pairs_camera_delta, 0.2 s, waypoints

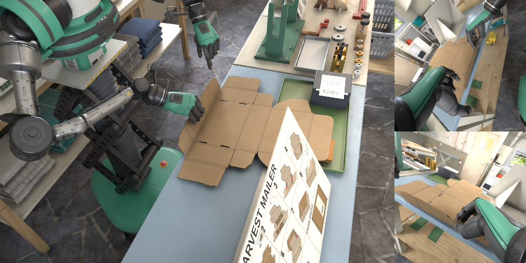R -2 -65 1067, 41 43 80, 90 -5 -43, 0, tips 17 39 123, 23 51 125, 5 51 124, -12 49 122, -28 50 109. L 29 -267 1171, 9 69 72, -40 -64 66, 48, tips 15 -3 124, 15 -90 126, 6 -44 74, -10 -40 66, -22 -39 60. Base. Camera 784, -9 -68 -73

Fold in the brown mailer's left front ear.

R: position x=+19 y=+10 z=-11 rotation rx=+0.0 ry=+0.0 rz=+0.1 grip=+1 thumb thumb_x=+3 thumb_y=+29 thumb_z=-15 index index_x=-4 index_y=-18 index_z=-9 middle middle_x=+0 middle_y=-7 middle_z=-4 ring ring_x=+1 ring_y=-5 ring_z=-2 little little_x=+0 little_y=+0 little_z=+0 | L: position x=+1 y=+0 z=+0 thumb thumb_x=+1 thumb_y=+0 thumb_z=+0 index index_x=+0 index_y=+0 index_z=+0 middle middle_x=+0 middle_y=+0 middle_z=+0 little little_x=+0 little_y=+0 little_z=+0 | base forward=+0 left=+0 turn_left=+0.0
